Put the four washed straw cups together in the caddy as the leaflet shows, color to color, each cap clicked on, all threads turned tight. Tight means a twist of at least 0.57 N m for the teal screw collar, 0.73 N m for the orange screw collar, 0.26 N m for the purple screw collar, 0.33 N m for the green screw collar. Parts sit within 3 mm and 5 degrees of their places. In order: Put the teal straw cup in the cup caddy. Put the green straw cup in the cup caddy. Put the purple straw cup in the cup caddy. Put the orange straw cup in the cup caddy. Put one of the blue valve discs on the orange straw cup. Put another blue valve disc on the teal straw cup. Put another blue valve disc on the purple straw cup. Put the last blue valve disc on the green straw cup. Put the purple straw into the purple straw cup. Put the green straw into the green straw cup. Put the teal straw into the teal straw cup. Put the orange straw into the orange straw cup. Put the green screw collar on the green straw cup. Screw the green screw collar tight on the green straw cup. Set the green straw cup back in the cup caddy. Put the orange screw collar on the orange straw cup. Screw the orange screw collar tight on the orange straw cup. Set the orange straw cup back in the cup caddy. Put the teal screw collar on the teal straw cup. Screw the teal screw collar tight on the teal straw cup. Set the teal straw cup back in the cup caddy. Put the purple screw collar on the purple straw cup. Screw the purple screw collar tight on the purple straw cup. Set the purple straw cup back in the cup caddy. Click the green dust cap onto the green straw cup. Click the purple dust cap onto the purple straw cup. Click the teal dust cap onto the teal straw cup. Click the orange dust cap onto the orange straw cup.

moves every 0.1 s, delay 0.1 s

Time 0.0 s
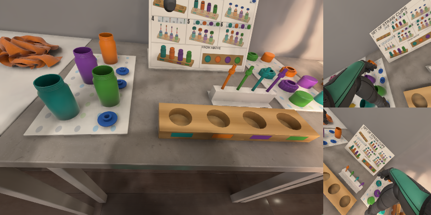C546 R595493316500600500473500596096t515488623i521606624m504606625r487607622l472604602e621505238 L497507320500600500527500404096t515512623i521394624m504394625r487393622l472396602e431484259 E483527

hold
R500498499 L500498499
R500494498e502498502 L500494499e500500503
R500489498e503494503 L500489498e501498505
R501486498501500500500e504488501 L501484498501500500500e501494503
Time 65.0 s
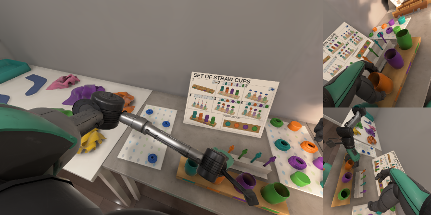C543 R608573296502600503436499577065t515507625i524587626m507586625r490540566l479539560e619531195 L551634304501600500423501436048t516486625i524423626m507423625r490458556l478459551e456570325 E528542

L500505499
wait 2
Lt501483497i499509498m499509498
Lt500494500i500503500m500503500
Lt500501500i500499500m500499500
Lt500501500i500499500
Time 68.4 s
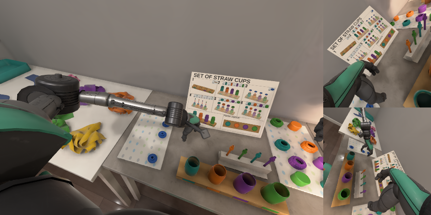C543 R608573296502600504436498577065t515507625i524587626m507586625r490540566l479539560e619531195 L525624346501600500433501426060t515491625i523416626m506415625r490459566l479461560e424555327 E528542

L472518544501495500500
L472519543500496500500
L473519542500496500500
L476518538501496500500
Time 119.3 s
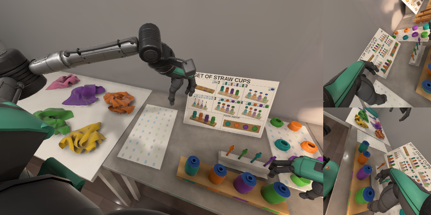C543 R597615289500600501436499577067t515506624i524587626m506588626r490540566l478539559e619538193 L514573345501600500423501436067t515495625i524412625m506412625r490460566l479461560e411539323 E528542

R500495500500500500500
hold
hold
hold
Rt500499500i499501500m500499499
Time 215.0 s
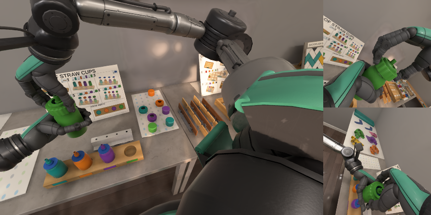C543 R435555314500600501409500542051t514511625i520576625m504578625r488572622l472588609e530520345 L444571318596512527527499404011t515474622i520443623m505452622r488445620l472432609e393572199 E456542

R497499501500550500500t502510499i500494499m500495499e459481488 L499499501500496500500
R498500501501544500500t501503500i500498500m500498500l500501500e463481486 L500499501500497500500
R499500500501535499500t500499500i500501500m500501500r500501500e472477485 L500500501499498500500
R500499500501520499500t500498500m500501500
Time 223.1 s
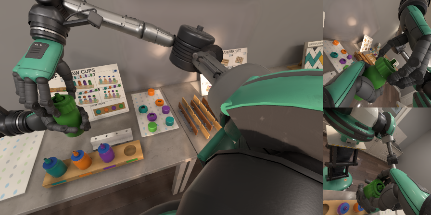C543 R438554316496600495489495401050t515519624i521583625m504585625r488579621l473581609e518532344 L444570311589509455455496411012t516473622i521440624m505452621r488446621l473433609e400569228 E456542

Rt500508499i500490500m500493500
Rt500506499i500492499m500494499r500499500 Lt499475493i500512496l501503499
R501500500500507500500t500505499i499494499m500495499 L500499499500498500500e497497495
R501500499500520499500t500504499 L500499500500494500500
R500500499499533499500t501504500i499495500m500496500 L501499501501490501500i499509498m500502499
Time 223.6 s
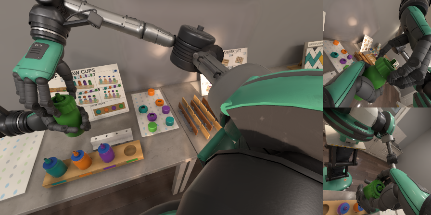C543 R438555316496600495485495401051t515516624i521582625m504584625r488578622l473577609e519532345 L444570311589508456456495410011t516473622i521441623m505452621r488446621l472433608e400569228 E456542

R500500498498543498500t502507500i500494500m501495500 L502500501501487501500
R500499497498548498500t502509499i500493500r500499500e541491504 L501499501502485501500
R499499497499550499500t501510499 L501499502502484500500i500511496
R498499498499550499500t501509499r500499500 L500499502501484500500
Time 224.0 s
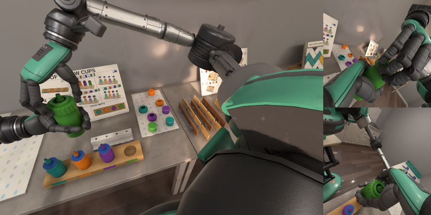C543 R438555315496600496433495426052t515516624i522581625m504583626r488578622l473577609e533531346 L445571313595510472472495404011t515473622i521440624m505453621r488446621l472433608e397571220 E456542

R497500498498550499500t500507499r500499500 L500499502501485501500
R497500498498549499500t500506499i499495499m499496499 L500499502501485501500i499508498
R497499498498549498500r500499500 L500499502501485501500
R496499499498549498500t500506500i499497500m500498500e484479497 L500499502501485501500
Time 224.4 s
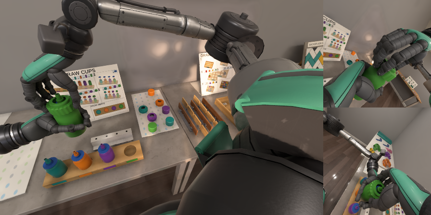C543 R437555315496600497400495491052t516515624i522580625m504582625r488577622l473577609e542525346 L445571315599510493494496400010t515473622i522442623m505453621r488446621l472433608e395573210 E456542

R496500500499549498500e474476495 L499499502501484501500
R496500500499549498500t501508499r500499500e465476493 L500500502501484500500
R496500501499550498500t502509499e459479491 L500500502501485500500
R497499502499546498500t501505500i500499500m500499500e458482488 L500499502500486501500
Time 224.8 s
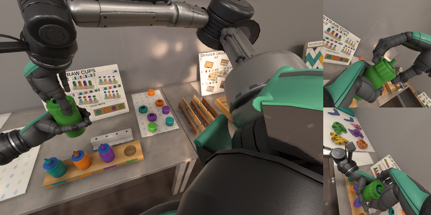C543 R436555315496600497420499560052t515514625i521580625m504582626r488576622l473577609e532515344 L444571317598511516516497401011t515473622i521441623m505453621r488446621l472433608e394573202 E456542

R498500502499539498500t500500501i500500499m500500499r500501500 L500500502500488501500
R498500501499527499500t500499500i500501500m500501500l500501500 L501499501501492501500
R499500500500512499500t501499500i500502500m500502500r500503500l500502500 Lt501475493
R501500500500496499500t501499499i500503500m500503500r500503500l500503500 L501499500500501500500
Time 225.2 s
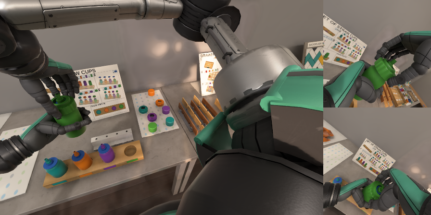C543 R435555315496600498467501594055t514511625i521580625m504582625r488576622l473577609e517510339 L444571319594511532532498405011t515473622i521441623m505453621r488446621l472433608e393571197 E456542

R502500499500480500500t501498500i500504500m500504500r500504500l500504500 L501499499500505500500
R503500499501467501500t500494500i500506500m500505500r500510500l500510500e531508510 L501500499500509500500
R503500499501458502500m500502500l501507500 L501500498499512500500
R503500499501453502500t500497500m500501500 L501500497499514500500
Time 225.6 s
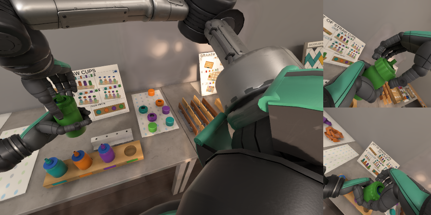C543 R435555315497600498443500582062t515509625i521585625m504587625r488582622l472583610e524512342 L444571318596511525525498403011t515473622i521441623m505453621r488446621l472433608e394573199 E456542

R504500499501451502500l500502500 L501499497500515500500e502500517
R504500499501450503500t500501500 L501500497500515499500
R503499500501451503500 L500499497499514499500
R502499501501451502500e510515502 L499499497499514500500
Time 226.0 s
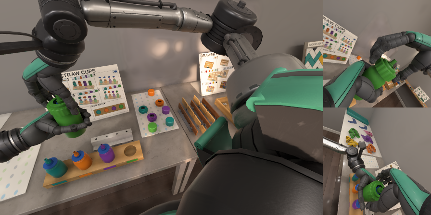C543 R437556314496600498401497515067t515506625i521587625m504588625r488588622l472590609e541523345 L445571316599510501501497400011t515473622i521441623m505453621r488446621l472433608e395574208 E456542

R502500502501451502500 L499500497500515500500
R502500502501451503500 L500500497500515500500
R502500502501451502500 L500500498499514500500
R501500502501451502500 L499499497499514500500
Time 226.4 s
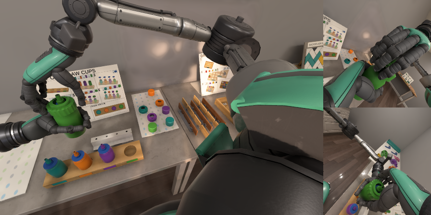C543 R438556315495600497417495444066t515506625i521587625m504588625r488588622l472589609e537530347 L445571313597510479479496402011t515473622i521441623m505453621r488446621l472433608e397572217 E456542

R500500502501451502500e461506498 L499499497500514499500
R500500502501455502500t500504500i500495500m500495500r500495500l500496500 L499499497500513500500
R500499502501461501500 L500500497500512500500t502475493r500504498
R501500501501473500500t500504500i500499500m500500499r500495500l500497500 L500501498500508500500
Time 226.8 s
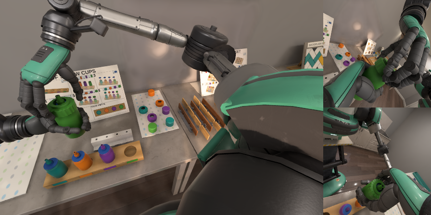C543 R438556316495600496465494406065t515507625i521587625m504587625r488587622l473588610e525532346 L444571312592509462462496408011t515473622i521441623m505453621r488446621l472433608e399571224 E456542

R501500500501488500500t500504500m500501500r500495500l500496500 L500499499
hold
Rt500504500r500498500 L501499500500500500500
Rt500506499i500495500m500497500r500501500l500501500
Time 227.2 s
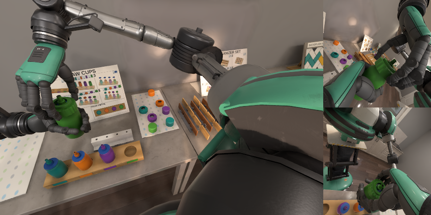C543 R438556317496600496490495401060t515512625i521586625m504587625r488580622l473582610e518533344 L444571311589509455455495411011t516473622i521441623m505453621r488447620l472434608e400570228 E456542

Rt501519497i499487499m500493499r499500500l500500499
Rt502531492i499481498m500489498r500499500l500499500
Rt502527494
R500499500t501519496i499485499m501491499r500497500l500498500
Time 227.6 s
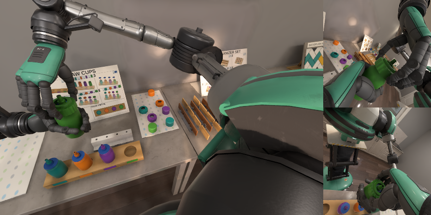C543 R438556317496600496489495401050t516519624i521583625m503585625r488579622l473581609e518533344 L444571311589508455455495411011t516473622i521441623m505453621r488447620l472434608e400570228 E456542

Rt500515497i499488499r500497500l500497500
R500499499500507500500t500512498i500489499m501493499 L501499500500498500500
R500500499499520500500t500509499i500491500m500494500 L501500500501494500500
R500500498499533499500t500508499i499492500m500495500e532497506 L501500501501490501500
R500499498499543498500t500507499i499494500 L502499501500487501500
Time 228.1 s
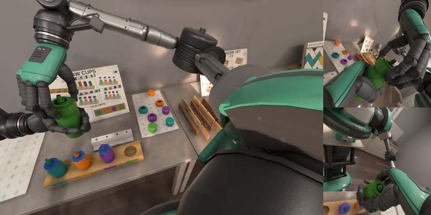C543 R438556316496600496470495405051t515517624i522582625m504584625r487577622l473578609e526532346 L444572312591509460461496408011t516473622i521441623m505453621r488447620l472434608e399571224 E456542

R500499497498548498500m500496499 L502499501500486501500e491504475
R499499497498549499500t501507499 L501499501501485501500t500476493m500502498r500502500
R498500498499549499500t501508499e529484498 L501500502501485501500
R497499498499549498500m500497500 L500499502501485501500
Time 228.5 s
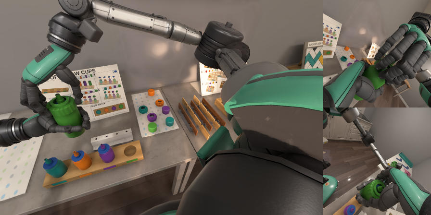C543 R438556315496600496420494440052t515516624i522582626m504583625r487577622l473578609e537530346 L444571313597509477478496403011t516473622i521441623m505453621r488446620l472433608e396572217 E456542

R497499498498549498500 L500499502501485501500m500501500r501504498
R497499499498549498500 L500499502501485501500
R496500499499549498500 L501500503501485501500
R496500500499550498500 L500500503500484501500
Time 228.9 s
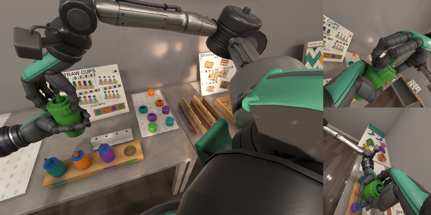C543 R437556315496600497400496509052t516515624i522581626m504583625r487577622l473578609e541522345 L445571315599510499499497400011t516473622i521441623m504453621r488446620l472433608e395574208 E456542

R496500501498550498500e465476493 L500500502500484501500m500502499r500502500e495494481
R496500501499549498500i499497500e459475489 L500500502501485501500
R496500501499545498500t501504500i500499500m500499500e458480487 L500499502501487501500
R497500501499539498500t501500500i500501500m500501500e463487488 L500500501501488501500r500504499
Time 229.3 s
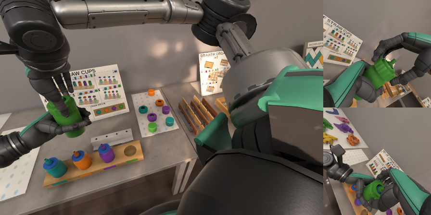C543 R435556315496600497439500579052t514515624i521581626m504582626r487577622l473578609e524511341 L444571318597511523524498403011t516473622i521441623m504453621r488446621l472433608e393572199 E456542

R498499501500527498500t501499500r500501500l500501500 L501499501501491501500
R500500501500512499500t501499500i500502500m500502500r500502500l500502500 L501499500
R501501500500496500500t501499500i500503500m500503500r500503500l500503500 L502500500500501500500
R502501500500481500500t501499500i500504500m500504500r500504500l500504500 L502499499500505500500r501505498l502502500
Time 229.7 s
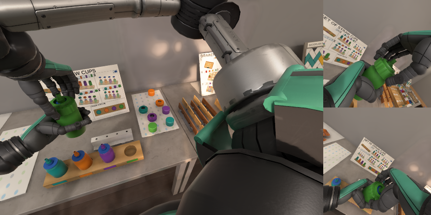C543 R435556315496600498467500594056t514512624i521582626m504583626r487577622l472579609e517509339 L444571319594511532533498405011t516473622i521441623m504453621r487446621l472433608e393571197 E456542

R502500499501467500500t500494500i500505500m500505500r500510500l500509500 L501499499499509500500
R503499499501458501500t500493500m500502500e539514512 L501500498499513500500
R504500499501453502500t499495500 L501500497500514500500
R504500499501451502500t500499500l500501500 L501500497500514500500
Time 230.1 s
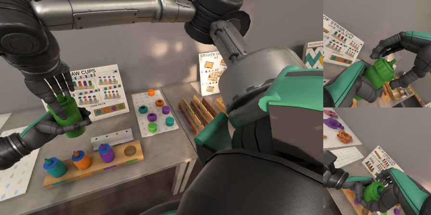C543 R435556315497600498424499565067t515506624i522587626m504588626r487587622l472589609e532515344 L445571317598511517517497402011t516473622i521441623m504453621r488446620l473433608e394573202 E456542

R503500499501450502500t500501500 L500500497499514500500
R503500500501450503500e523519503 L499499497500515499500
R503499502501451503500 L499499497500515499500
R502499502501451503500 L500499497499514500500
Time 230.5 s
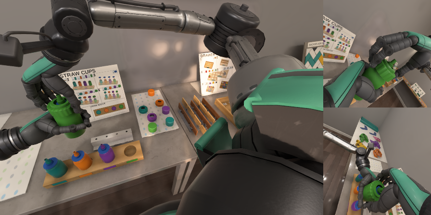C543 R437556315496600498400497505067t515506624i522587626m504588626r487588622l472589609e541522345 L445571315599510498498497400011t516473622i521441623m504453621r488447620l473433608e395574208 E456542

R502500502501451502500 L500499497499514500500
R502500502501451502500 L500500497500515500500
R501500502501451502500 L499500497500515500500
R500500502501451502500e461506498 L499499498499514500500
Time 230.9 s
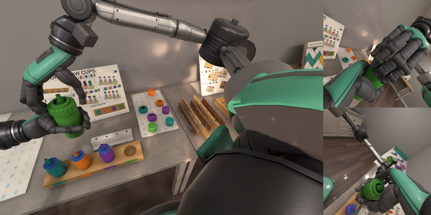C543 R438556316495600497423495437067t515506624i522587626m504588626r487588622l472589609e537529346 L445571313597510476476496403011t516473622i521441623m504453621r488447620l473433608e397573217 E456542

R500500502501455501500t500505500i499496500m500495500r500495500l500496500 L500499498500513500500e504492521
R500499501501461501500l500496500e464500494 L500499497500511500500
R501502501501473501500t500505500i500496500m500495500r500495500l500498500 L500502498499508500500
R500497501501488501500t500505500i500501500m500501500r500495500l500502499
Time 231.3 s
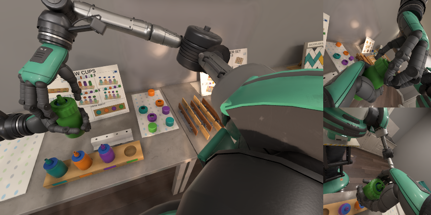C543 R438556316496600495484495401061t515510624i521586626m503585626r487584622l473583611e519532344 L444571311590509457457495410011t516473622i521441623m504453621r488447620l473433608e400569228 E456542

Rl499503498 L500500499
Rt500507500i500496500m501497499l499499498
Rt501518498i500488500m501492499
Rt502529493i500481498m501488498
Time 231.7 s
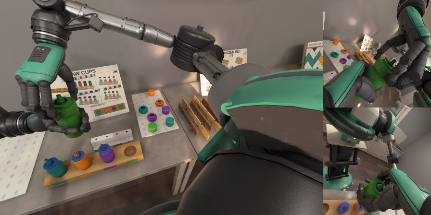C543 R438556317495600496489495401055t515516624i521586626m504586625r487580622l473582611e518532344 L444571311589509455455495411011t516473622i521441623m504453621r488447620l473433608e400569228 E456542

Ri500483498 Lm500501500r500503499l501502500
Rt502522495m500488498r500498500l500499500
Rt501518496i499485498r500497500l500497500
R501499499500507499500t501515497i499487499m501490499r500497500 L501500500501498500500
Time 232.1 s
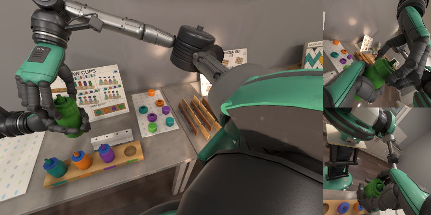C543 R438556317496600496489495401051t515519624i522584625m503584625r488578622l472580609e518532344 L444571311589509455455495411011t516473622i521440623m504452621r488447620l472433608e400569228 E456542

R501500499499520499500t501511498i499490499m501492499 L501500500501494500500
R500500498499533499500t501509499i499492500m501493499e532498506 L501500501500490500500
R500499498499543499500t501507499i499493499m500494499 L501499502500487500500
R500499497499548498500t501506500i499494500 L501499502501485500500
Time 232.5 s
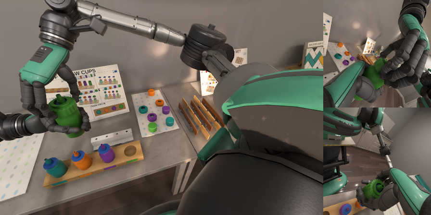C543 R438556316496600496447495415052t515516624i522583625m504583625r488577622l472579609e530530346 L444571312594509467467495406011t515473622i521441623m504452622r488446620l472433608e398571222 E456542

R499498497498550498500t501507499i499495500m500495500e536488500 L501499501501485501500
R498499497498550499500t501508499 L500500501501485501500
R497499498499549499500t501510499m500496500 L500499502501484501500
R497499498499549499500 L500499503501484501500
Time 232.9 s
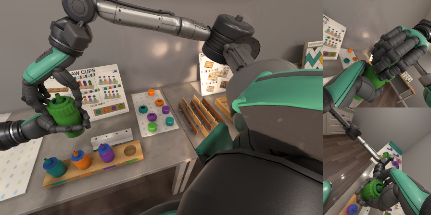C543 R437556315496600497404495473053t516515624i521583625m504582626r488577622l472579609e541525346 L445571314599510488489496401011t515473622i521441623m504452622r488446620l472433608e396573212 E456542

R497499498498549498500 L500500503500485500500e495499479
R496500499498549498500t501509499 L501500502500485501500
R496500499499549498500e474476495 L501500502501485501500
R496499500499549498500e465474492 L501499502501485501500
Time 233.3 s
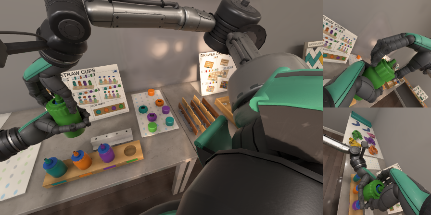C543 R436556315496600497411498545053t515514625i521582625m504582626r488577622l472579609e536516344 L444571316599511510511497401011t515473622i521441623m504452621r488446620l472433608e394573203 E456542

R496499501499550498500e458476489 L501499503500485501500
R496500501499546498500t501505500i500499500m500499500e458481488 L501500502500487501500
R497500501499539498500t501500500i500501500m500501500e463485487 L501500501501489501500
R498500501500527499500t501500500r500501500l500501500 L502499501501492501500
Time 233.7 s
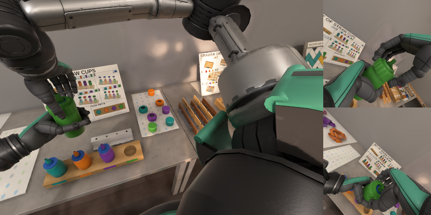C543 R435556315496600497452501588054t514513625i521581625m504582626r488577622l472579609e524510341 L444571318596511527528498404011t515473622i521441623m504452622r488446620l472433608e393572199 E456542

R499500501500512499500t501500500i500503500m500502500r500502500l500502500
R501500500500496499500t501499500i500503500m500503500r500503500l500503500 L502499500500501500500
R502500499501480500500t501498500i500504500m500504500r500504500l500504500 L501500499500505500500
R502500499501467501500t501494500i500504500m500504500r500510500l500510500 L501500499500509500500
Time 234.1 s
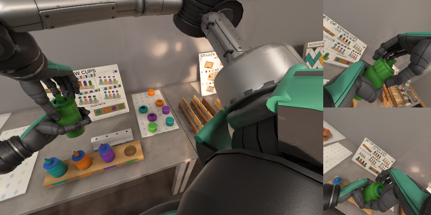C543 R435556315496600498455500589060t515510625i521585626m504585626r487579622l472582609e520509340 L444571318595511529529498404011t515473622i521441623m504452622r488446620l472433608e393572198 E456542

R503500499501458502500l501506500 L501500498499512500500
R504500499501453502500t500497500e542519511 L501500498499514500500
R504499499501451502500l500501500e539518507 L501499498500514500500
R503500499501450502500t500501500l500501500 L501499497500514500500
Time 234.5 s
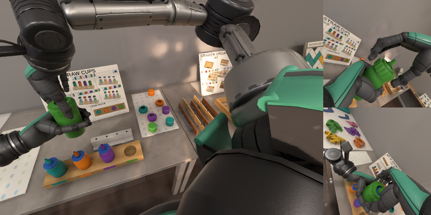C543 R436556315496600498413498550067t515505625i521587626m504587626r487588622l473588609e533515343 L445571317599511512512497401011t515473622i521441623m504452621r488446620l472433608e394573202 E456542

R503500500501450502500l500501500 L500500496499515500500
R503499501501451503500 L499499497500515499500
R502500502501451503500 L499499497500514499500
R502500503501451502500 L500500497499514500500
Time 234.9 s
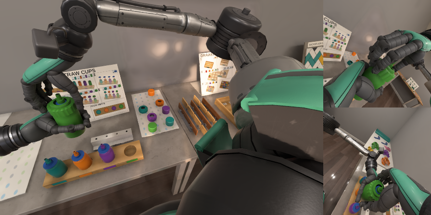C543 R437556315496600497405495469066t515506625i521587626m504587626r487588622l473589609e541525346 L445571314599510487488497401011t515473622i521441623m504452621r488446620l472433608e396574212 E456542

R502500502501451502500e477512502 L500500497499515500500
R501500502501451502500 L499500497500515500500
R501500502501451502500 L499499497500514500500
R500500502501455502500t500504500i500496500m500495500r500495500l500496500 L500499497499513500500
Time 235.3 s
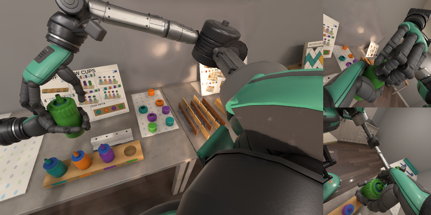C543 R438556316495600496443494418066t515506625i521588626m504587626r487588622l473589609e533529346 L444571312594509469469496405011t515473622i521441623m504452621r488446620l472433608e398572219 E456542

R500500501501462501500e464501494 L500500498499511500500
R500500501501473501500t500504500i500501500m501500500r500495500l500496500 L499499499500508500500e503493514
Rt500504500i500501500r500495500l500496500e490497498
Rt500504500i500501500 L500502499e499503500
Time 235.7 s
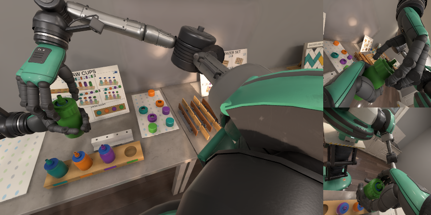C543 R438556317495600495489494401062t515511625i521588625m504587626r488582622l473584609e519530344 L444570311589509455455495411011t515473622i521441623m504452621r488446620l472433608e400569228 E456542

R501498500501500500500t500504500e501497500
Rt500507499i500496500m500497499r500502500l500502500e499500500 Le501499499
R501503499500500499500t501518497i500489500m500493499 L501503499
Rt502529493i500483499m500490498r500502500
